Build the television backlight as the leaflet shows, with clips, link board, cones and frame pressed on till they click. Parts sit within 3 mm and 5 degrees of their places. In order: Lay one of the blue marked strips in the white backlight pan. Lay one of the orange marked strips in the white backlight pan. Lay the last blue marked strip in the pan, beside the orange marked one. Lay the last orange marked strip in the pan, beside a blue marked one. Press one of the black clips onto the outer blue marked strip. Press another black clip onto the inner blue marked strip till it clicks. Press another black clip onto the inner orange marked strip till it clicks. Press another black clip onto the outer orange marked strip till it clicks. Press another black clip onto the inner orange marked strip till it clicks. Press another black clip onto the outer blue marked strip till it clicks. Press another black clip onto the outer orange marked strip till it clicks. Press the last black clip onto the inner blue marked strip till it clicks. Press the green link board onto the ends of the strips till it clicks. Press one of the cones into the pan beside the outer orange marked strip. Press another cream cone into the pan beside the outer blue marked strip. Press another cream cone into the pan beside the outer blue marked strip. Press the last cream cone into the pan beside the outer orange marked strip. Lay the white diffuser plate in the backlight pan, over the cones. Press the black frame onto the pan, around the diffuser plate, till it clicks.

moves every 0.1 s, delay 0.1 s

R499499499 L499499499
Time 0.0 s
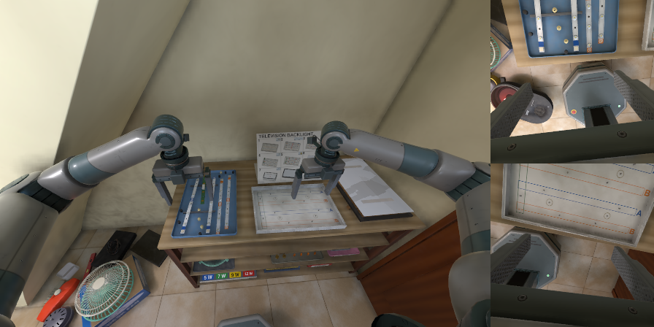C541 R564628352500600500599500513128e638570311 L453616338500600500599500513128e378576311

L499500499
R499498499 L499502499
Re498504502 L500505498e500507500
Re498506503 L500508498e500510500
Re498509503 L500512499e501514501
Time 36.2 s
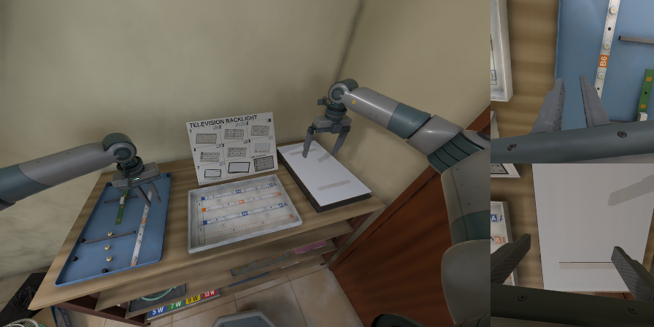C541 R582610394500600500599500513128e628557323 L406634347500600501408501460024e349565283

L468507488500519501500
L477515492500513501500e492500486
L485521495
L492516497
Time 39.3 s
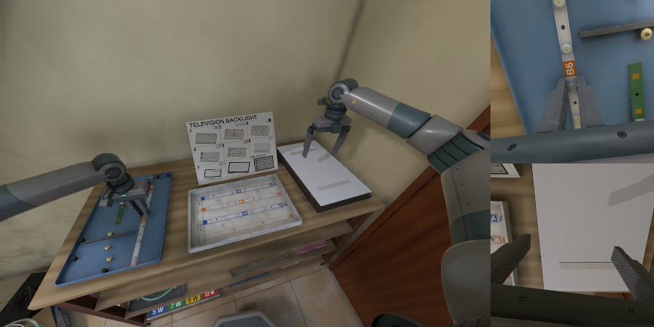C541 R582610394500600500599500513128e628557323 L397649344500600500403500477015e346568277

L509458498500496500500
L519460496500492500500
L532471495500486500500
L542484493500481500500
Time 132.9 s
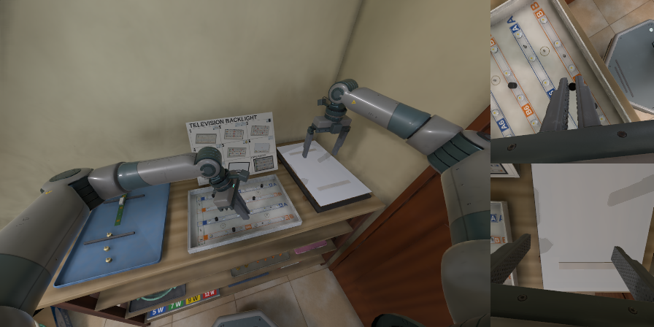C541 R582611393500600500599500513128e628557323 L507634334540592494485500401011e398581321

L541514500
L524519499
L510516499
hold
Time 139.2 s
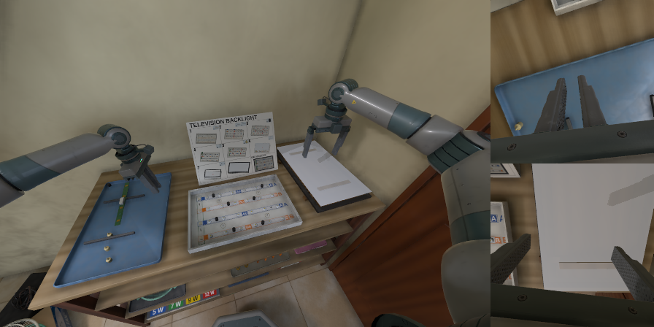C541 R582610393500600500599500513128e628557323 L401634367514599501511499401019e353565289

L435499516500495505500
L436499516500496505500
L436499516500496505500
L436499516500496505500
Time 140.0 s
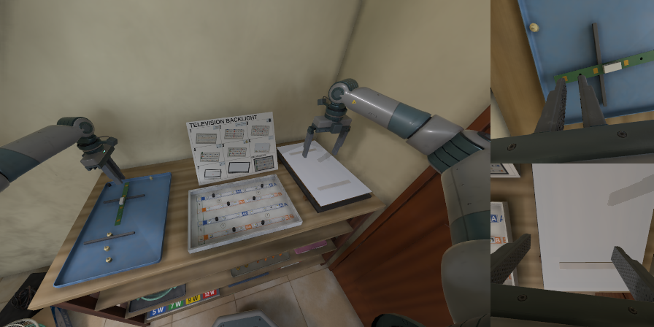C541 R582610393500600500599500513128e628557323 L358634378505600500520499402019e355563292

L450506513500497505500
L466514509500498504500
L481517504
L493513501
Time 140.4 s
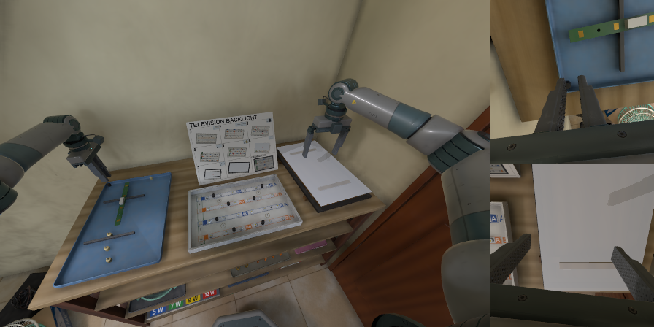C541 R582610393500600500599500513128e628557323 L339637383501600500524499403019e365564302

hold
hold
hold
hold
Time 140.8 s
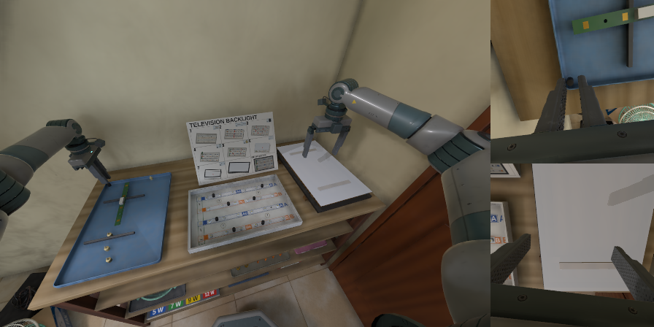C541 R582610393500600500599500513128e628556323 L338640384500600500524500403019e365565303

hold
hold
L502498498
hold
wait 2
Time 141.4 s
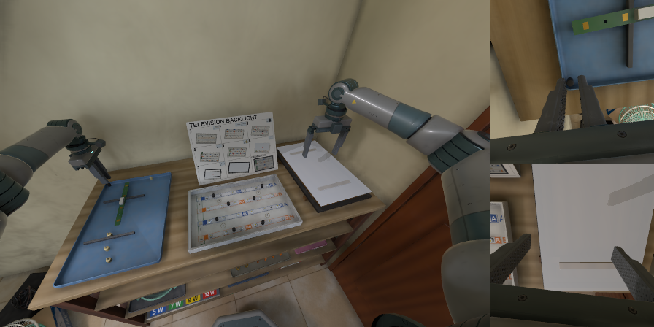C541 R582610393500600500599500513128e628557323 L338640384500600500524500403019e365565302

L501506498500500500481
L501511498
L501511498
L501505498
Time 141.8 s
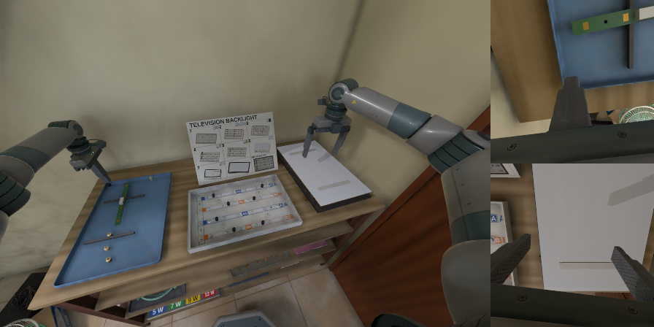C541 R582610393500600500599500513128e628557323 L339642384500600500524500403000e365566303

L501503498
L501503498
L501505498
L501505498
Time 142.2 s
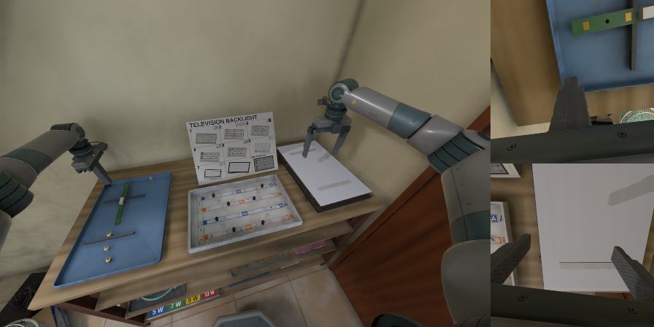C541 R582610393500600500599500513128e628557323 L339644384500600500524500403000e366567303

L501505498
L501504498
L501503498
Le506499507
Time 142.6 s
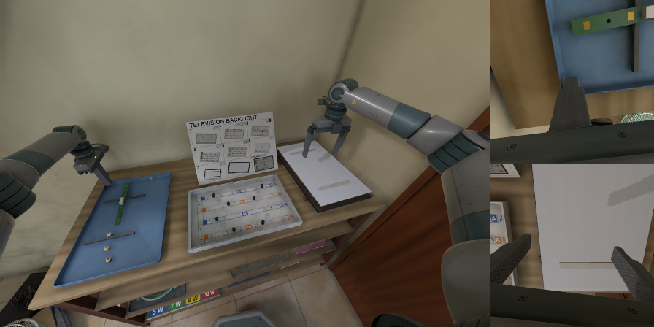C541 R582610393500600500599500513128e628556323 L339646384500600500524500403000e366568303

L503501497
L505501495
L507501494
L508501493
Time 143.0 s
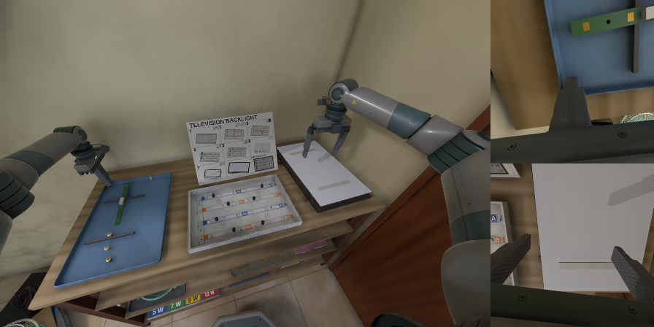C541 R582610393500600500599500513128e628557323 L339646383499600500524500403000e364567301

L508501493
L508501493
L508500493
L508501493
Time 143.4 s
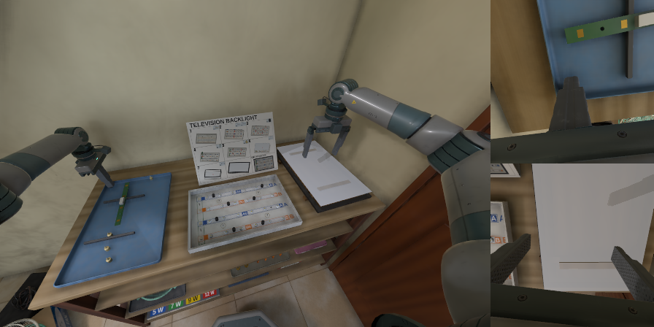C541 R582610393500600500599500513128e628557323 L342646382499600500524500403000e361567298

L508501494
L507501494
L506501495
L504500497
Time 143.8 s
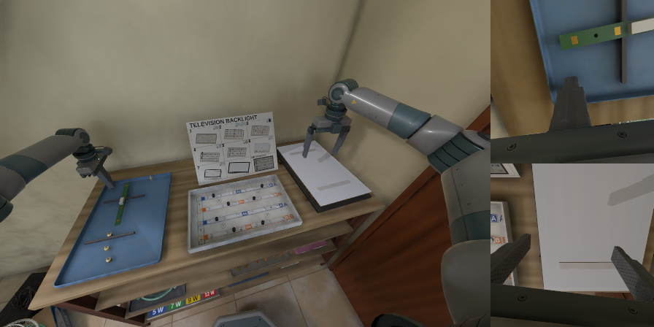C541 R582610394500600500599500513128e628557323 L344646380499600500524501403000e359567296

L502494498
L501488499
L501482499
L501480498
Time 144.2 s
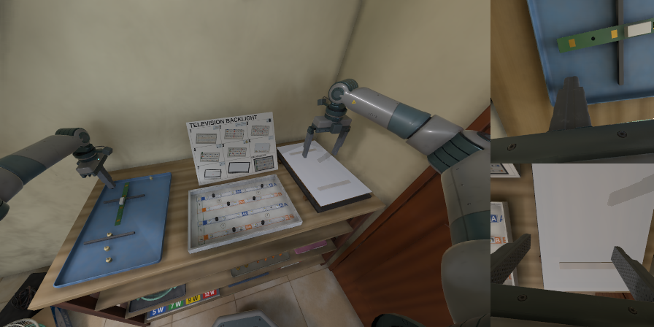C541 R582610393500600500599500513128e628557323 L345644380500600500524500403000e358566295

L500486498
hold
hold
hold
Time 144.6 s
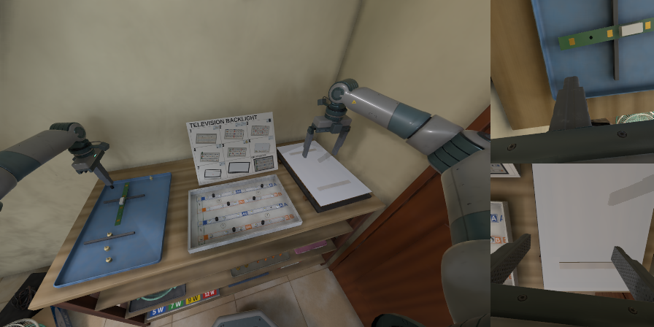C541 R582610393500600500599500513128e628557323 L345640380500600500524500403000e358565295

hold
L501498498500500500523
hold
hold
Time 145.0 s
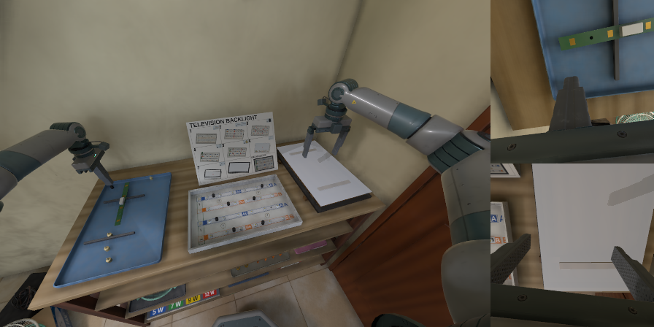C541 R582610393500600500599500513128e628557323 L345640380500600500524500403006e358565295

hold
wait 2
L494502502
L489505505
L489510505
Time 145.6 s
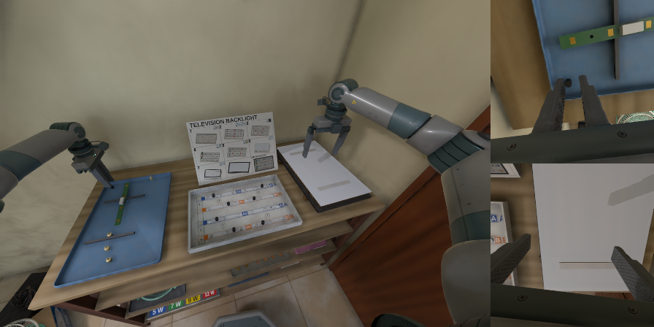C541 R582610393500600500599500513128e628557323 L344640380500600500524500403023e358565295

L494515502
L498518500
L500517499
L501511499
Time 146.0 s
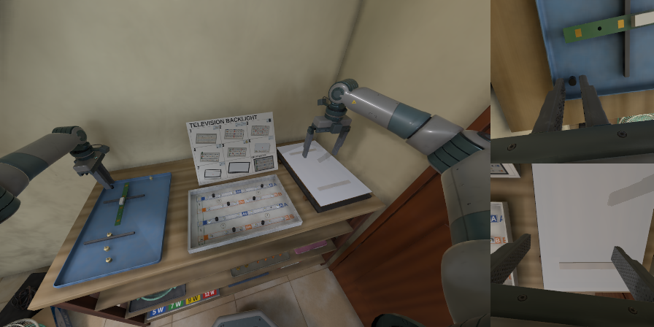C541 R582610393500600500599500513128e628557323 L341647381500600500524500403023e362568299

L501505499
hold
hold
L501499498500500500477
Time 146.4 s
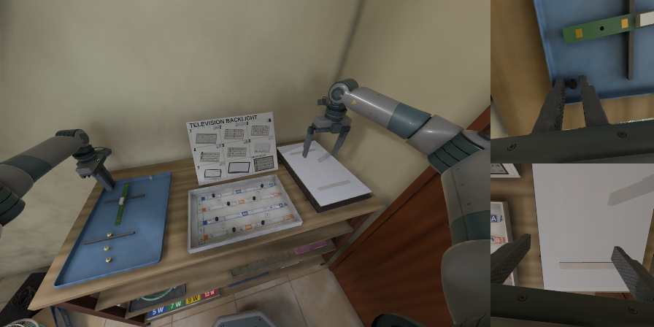C541 R582610393500600500599500513128e628557323 L341648381500600500524500403023e362569299

hold
hold
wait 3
L500484499
L503470498e497484500
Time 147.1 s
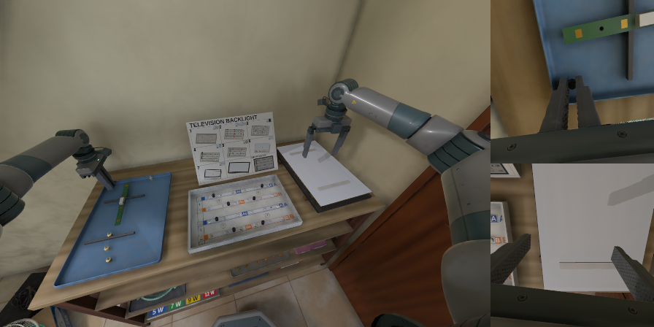C541 R582610393500600500599500513128e628557323 L341648381500600500524500403011e362569299

L515460497e492480494
L531462494e489480490
L547474491
L557487489
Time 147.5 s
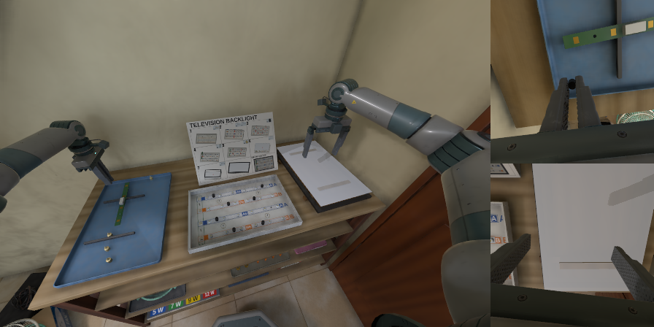C541 R582610393500600500599500513128e628557323 L348636381499600500524501403011e357562294

L563496489
L564499490
L565500489
L565500489e506502507
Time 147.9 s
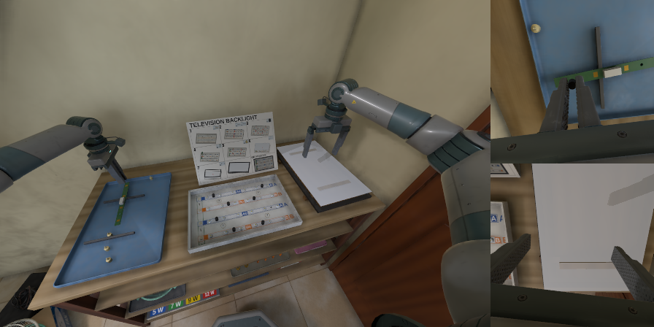C541 R582610393500600500599500513128e628557323 L366634377499600500524500403011e355562292

L566500489
L565499490
L565499489
L564499490
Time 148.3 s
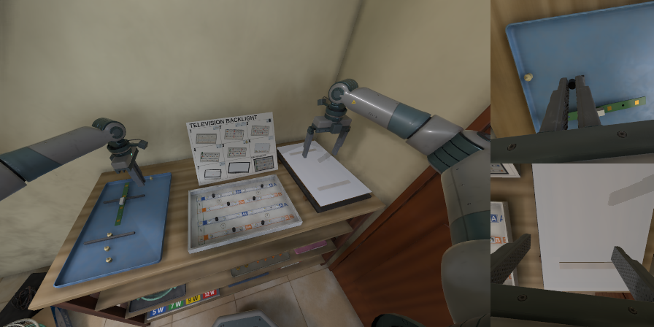C541 R582610393500600500599500513128e628557323 L389635374499600500524500403011e357563294

L564500489e518502520
L564500489
L564499489
L564498490
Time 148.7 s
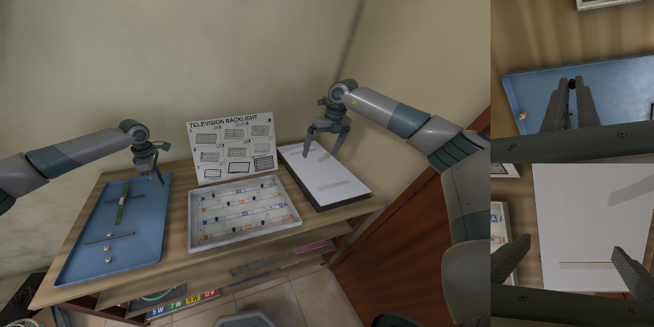C541 R582610393500600500599500513128e628557323 L411634370499600500524500403011e362563300

L563499489
L563499489
L564499489
L564499490e537504527
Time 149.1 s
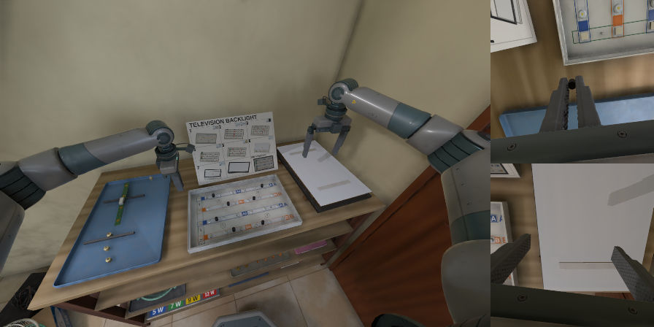C541 R582610393500600500599500513128e628556323 L434634367499600500524500403011e372565309

L564500489e538501526
L563499489e540502525
L563499489e542503524
L563499489
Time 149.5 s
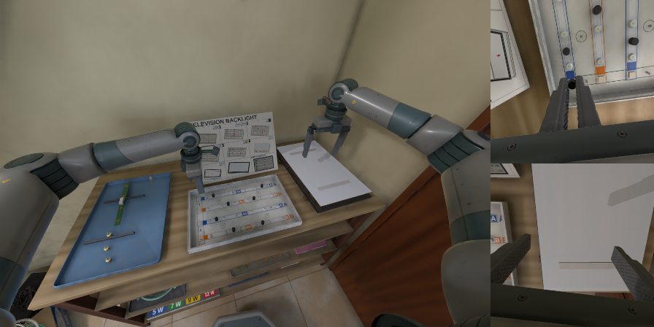C541 R582610393500600500599500513128e628557323 L459634363499600500524500403011e388566320

L563499490
L563499490
L563499490
L563499489
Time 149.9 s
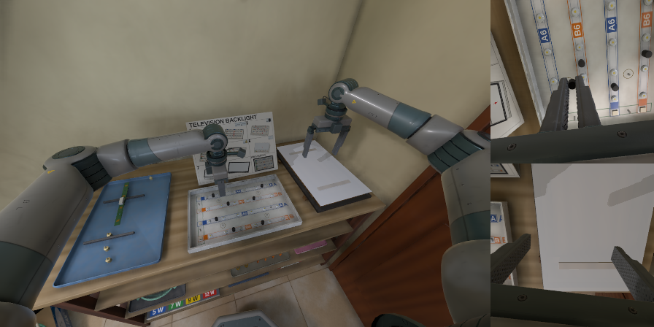C541 R582610393500600500599500513128e628556323 L479634360499600500524500403011e401567325

L563499489
L563499489
L563500489e557500509
L562500489
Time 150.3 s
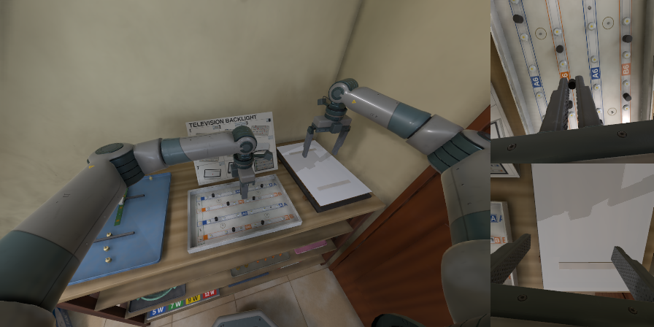C541 R582610393500600500599500513128e628556323 L504634356499600500524500403011e426568331

L557503490
L550507491
L535515493
L521520496
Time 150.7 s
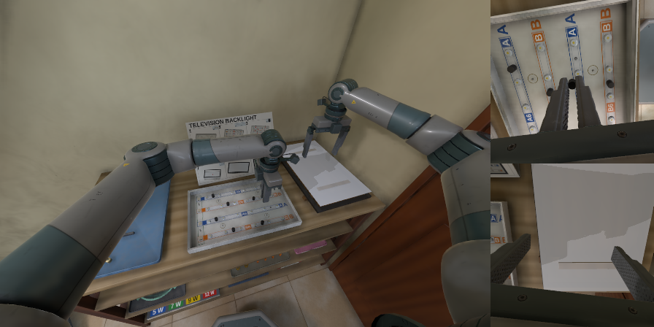C541 R582610393500600500599500513128e627557323 L522636353499600499524500403011e440569332

L508516498
L502508499
hold
hold
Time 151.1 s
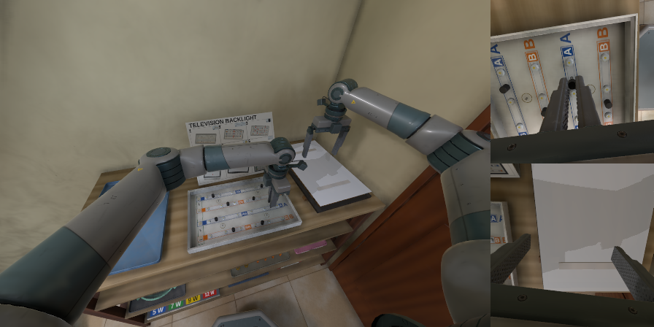C541 R582610393500600500599500513128e627557323 L528642352500600500524500403011e445573331

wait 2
L498499499
hold
L498499499
hold
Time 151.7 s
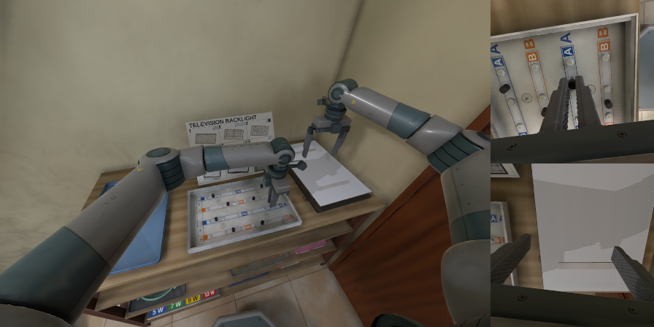C541 R582610393500600500599500513128e627557323 L527642352500600500524500403011e445573331

hold
L499505499
L499510499
L499515499
L499515499
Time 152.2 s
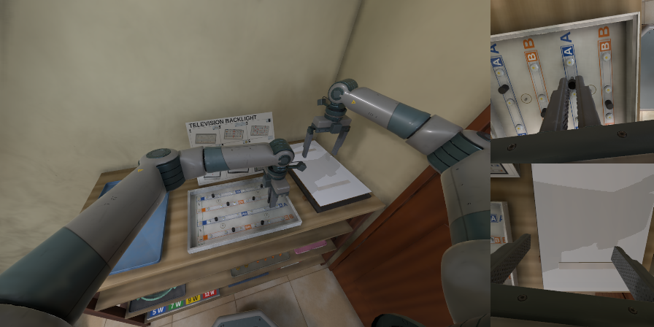C541 R582610393500600500599500513128e627557323 L527644352500600500524500403011e445575331

L499514498
L499512498
L499511499
L499514499
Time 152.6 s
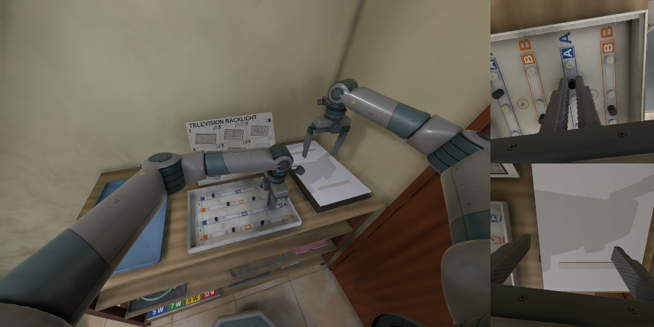C541 R582610393500600500599500513128e628557323 L527648352500600500524500403011e445576331

L499515499
L499513498
L499510498
L498505498
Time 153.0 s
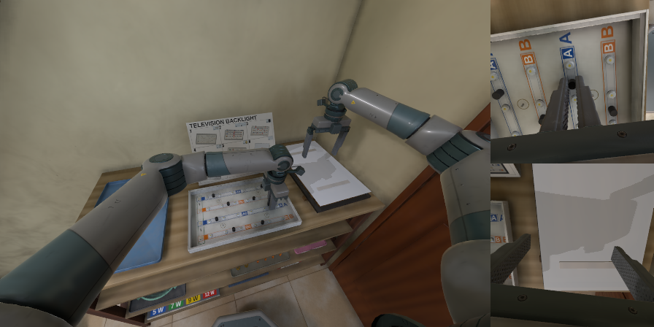C541 R582610394500600500599500513128e628557324 L528648353500600501524501403011e445577331

L498501498
L498497498
L499496498
hold
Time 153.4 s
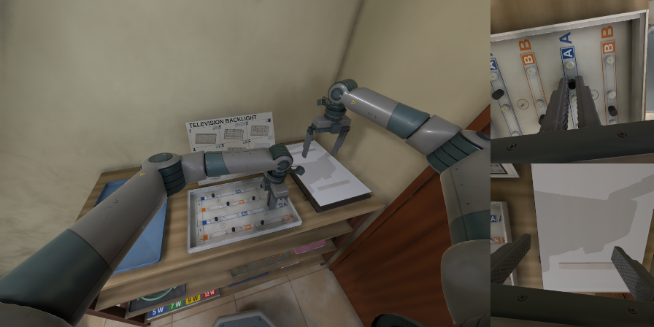C541 R582611394500600500599500513128e627557323 L527648352500600500524500403011e445577331

hold
L499496498500500500510
hold
hold
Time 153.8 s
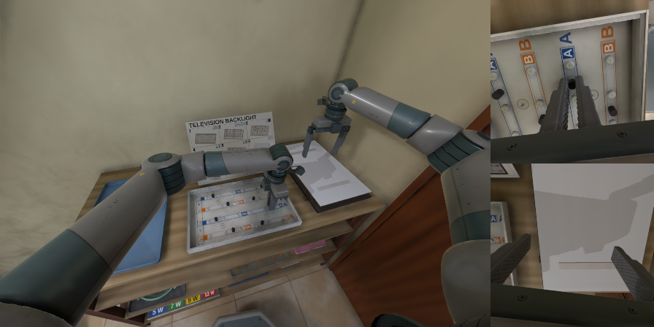C541 R582610393500600500599500513128e627556323 L527647352500600500524500403021e444576330

hold
L499492500e502492502
L498478499
L489467499500497500504
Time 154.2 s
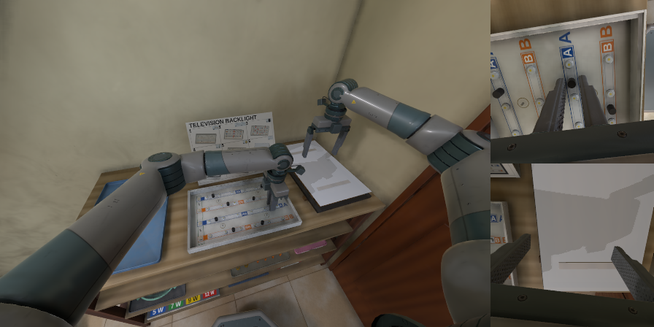C541 R582610393500600500599500513128e627557323 L527645352500600500524500403021e444574331

L474465499500492499500
L457473501500487499500
L443485501500484499500
L437494502500482499500
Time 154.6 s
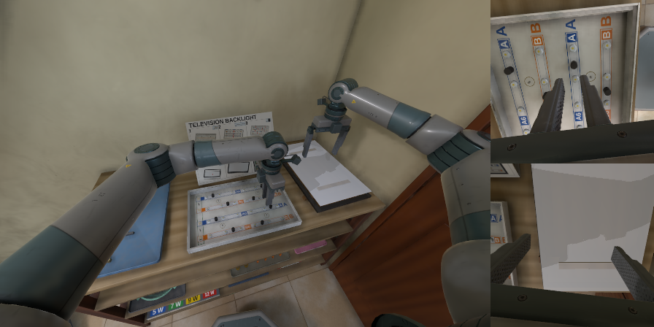C541 R582610393500600500599500513128e627556323 L517635353501600500534500406025e431569332

L435498501500481499500
L435499501500481500500e440502487
L434499501500481500500e443500485
L434499501500482500500e443499482
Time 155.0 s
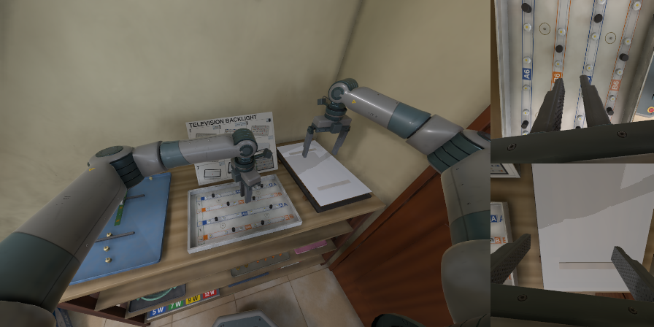C541 R582610393500600500599500513128e628556323 L495634353502600501555500416025e409570328

L434500501500482500500
L435499501500481499500
L435499501501481499500
L434499501501481500500
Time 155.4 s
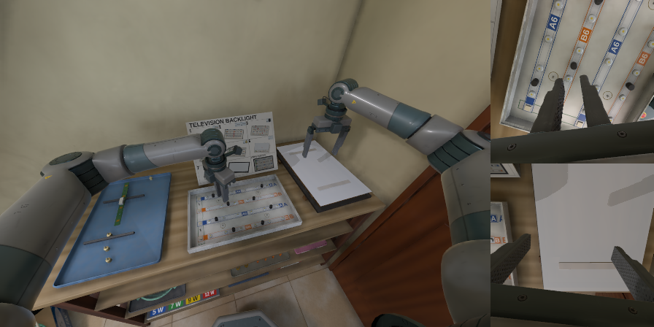C541 R582610393500600500599500513128e628557323 L475634354502600502570500429025e394570322

L434500501501481500500
L434499502500481500500
L434499502500481500500e456495467
L434499501501482500500
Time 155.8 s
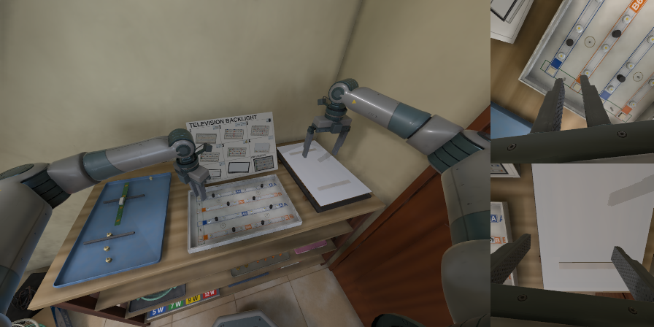C541 R582610393500600500599500513128e628557323 L452634356502600504585500447025e376570311

L434499501501482500500
L435499501501482500500
L435499502501481500500
L434500502501481500500
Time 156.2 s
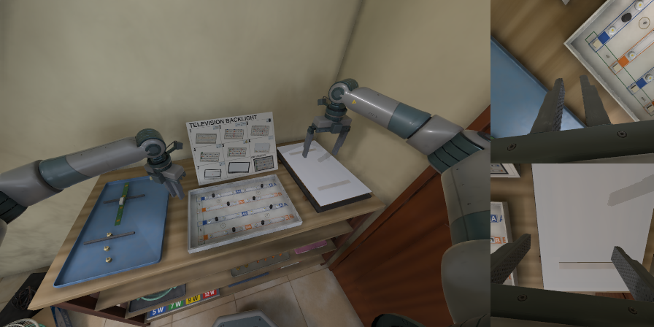C541 R582610393500600500599500513128e628557323 L429634357502600505594500467025e362569299

L434500502501481500500
L434499501501481500500e477495469
L434499501501481501500e480493472
L434499501501481501500e482493473
